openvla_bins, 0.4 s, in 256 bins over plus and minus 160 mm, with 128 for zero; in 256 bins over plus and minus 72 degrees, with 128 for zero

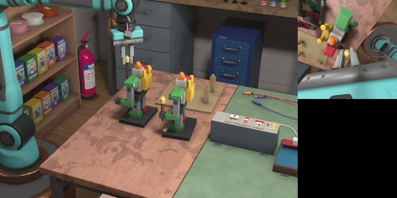R -81 -144 1758, 0 87 49, -95 15 -28, 17. Camera 937, 0 -88 -48

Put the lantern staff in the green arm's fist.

109 165 97 128 126 126 0
